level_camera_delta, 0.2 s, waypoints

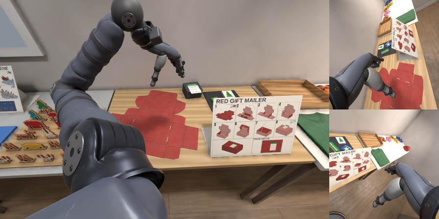R 371 144 187, 0 100 0, 86 0 51, 96, tips 15 -12 123, 21 106 124, 4 106 125, -13 107 122, -28 104 102. L 12 257 429, 0 100 0, -86 0 -51, 96, tips 15 12 123, 21 -106 124, 4 -106 125, -13 -107 122, -28 -104 102. Base. Head 59 43. Camera 1464, 0 69 73, 100 0 0

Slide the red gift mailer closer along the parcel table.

R499500500500500500500 L500500500500500500500 B500500558
